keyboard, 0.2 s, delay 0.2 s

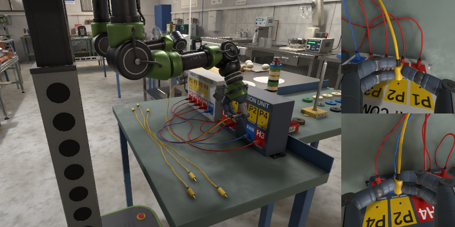R 233 341 790, 9 98 19, -43 -13 89, 6, tips 0 -12 128, 12 11 130, -12 11 130. L 56 324 1223, 21 97 -9, -32 15 94, 6, tips 0 13 128, 12 -11 130, -12 -10 131. Base. Camera 1280, 0 37 93, 100 1 0

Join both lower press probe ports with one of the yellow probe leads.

R> d2 f1 w1 x6 L> d2 f3 w1 x6 thumb 0 1 1 index 0 -1 1
